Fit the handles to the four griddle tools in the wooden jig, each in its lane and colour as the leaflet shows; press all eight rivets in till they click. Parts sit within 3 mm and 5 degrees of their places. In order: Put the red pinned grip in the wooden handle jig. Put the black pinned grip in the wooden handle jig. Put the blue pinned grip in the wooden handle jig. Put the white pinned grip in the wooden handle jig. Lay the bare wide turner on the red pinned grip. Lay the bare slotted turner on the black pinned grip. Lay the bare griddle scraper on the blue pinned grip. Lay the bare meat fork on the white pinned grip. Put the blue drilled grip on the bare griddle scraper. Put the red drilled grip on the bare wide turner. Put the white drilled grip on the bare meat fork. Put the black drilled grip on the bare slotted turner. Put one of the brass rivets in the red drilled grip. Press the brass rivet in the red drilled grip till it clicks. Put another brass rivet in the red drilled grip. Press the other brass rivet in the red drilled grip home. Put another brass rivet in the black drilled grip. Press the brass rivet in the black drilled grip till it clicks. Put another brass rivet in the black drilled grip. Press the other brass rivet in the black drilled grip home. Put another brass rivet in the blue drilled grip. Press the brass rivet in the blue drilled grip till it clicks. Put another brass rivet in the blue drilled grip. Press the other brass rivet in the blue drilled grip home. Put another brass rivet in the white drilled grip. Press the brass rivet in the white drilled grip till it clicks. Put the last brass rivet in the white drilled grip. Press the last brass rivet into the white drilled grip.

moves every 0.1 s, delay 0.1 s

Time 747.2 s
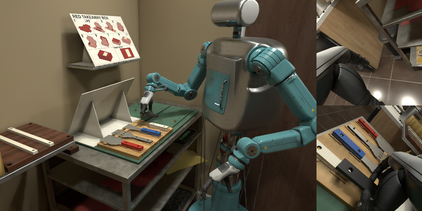C519 R483621559500600501450501414011t518529606i518565608m507545563e551600615 L558656440500600500597500526096t515512623i521394624m504394625e652589451

R492500445e482501462
R491499446e482498463
R491499445e478491472
R492500445e472485481
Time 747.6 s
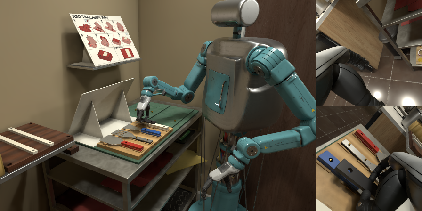C519 R480621536500600502450501413011t518529606i518565608m507545563e543600599 L558656440500600500597500526096t515512623i521394624m504394625e652589451

R492503446e470482483
R492507449499500500500e472481481
R493511460e480484484
R495513473e488490489
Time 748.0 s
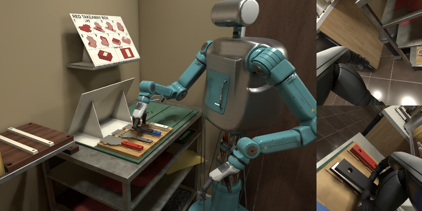C519 R477623513500600502451502413011t518529606i518565608m507545563e531593590 L558656440500600500597500526096t515512623i521394624m504394625e652589451

R498509487e495496495
hold
hold
hold
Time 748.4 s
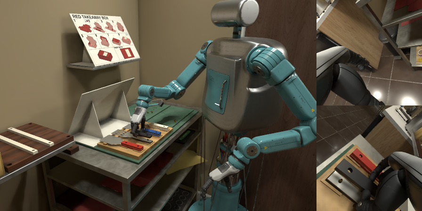C519 R476626508500600501450501413011t518529606i518565608m507545563e527590586 L558656440500600500597500526096t515512623i521394624m504394625e652589451

R501505505498501500500
R503508508497503500500e505504514
R503510507497503500500e503502514
R501509504e500500509
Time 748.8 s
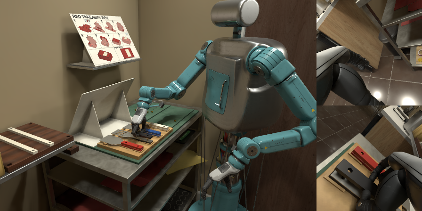C519 R476628509500600499449499414011t518529606i518565608m507545563e528591589 L558656440500600500597500526096t515512623i521394624m504394625e652589451

Re499500505
hold
hold
hold
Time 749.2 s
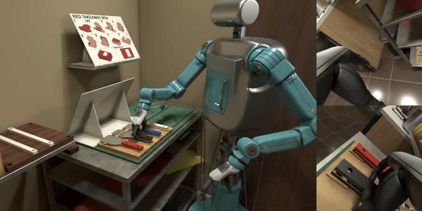C519 R477631510500600498448498415011t518529606i518565608m507545563e528591592 L558656440500600500597500526096t515512623i521394624m504394625e652589451

R500502500
R500504500500501500500
R501505500
R501505500t500505498i501494497
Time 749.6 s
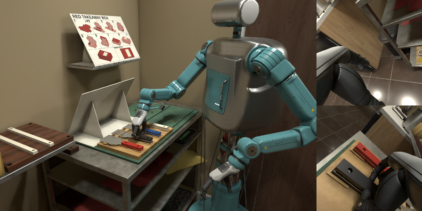C519 R477632510500600498447498415011t518529606i518565608m507545563e529591592 L558656440500600500597500526096t515512623i521394624m504394625e652589451

R500504500501500500500t500502499i500498499
Rt500499500i500501500
Rt500498500
Rt500497500i500502500
